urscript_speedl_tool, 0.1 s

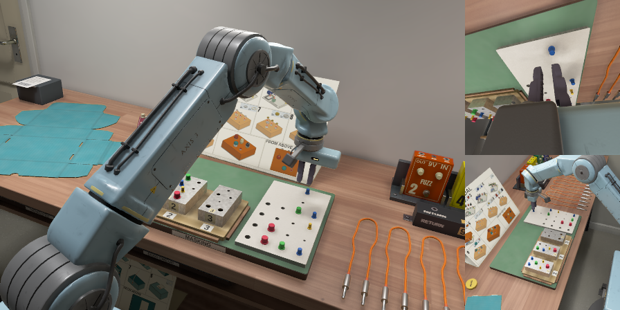R 208 501 837, -1 100 0, 92 1 -40, 14. Base. Camera 1441, 3 47 88, 100 -6 0

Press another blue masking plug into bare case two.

speedl(in_tool([0.020, 0.030, 0.032, 0.00, 0.00, 0.00]), a=5)
rq_move(205)
set_base([0.000, 0.000, 0.00])
